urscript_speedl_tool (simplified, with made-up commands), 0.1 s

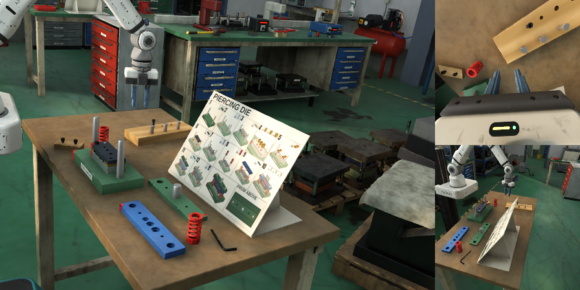R -218 494 1562, 0 100 0, 97 0 25, 31. Base. Camera 652, 4 37 93, 99 -11 0

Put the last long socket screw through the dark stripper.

speedl(in_tool([0.123, 0.109, 0.033, 0.01, -0.01, -0.69]), a=5)
rq_move(184)
set_base([0.000, 0.000, 0.00])
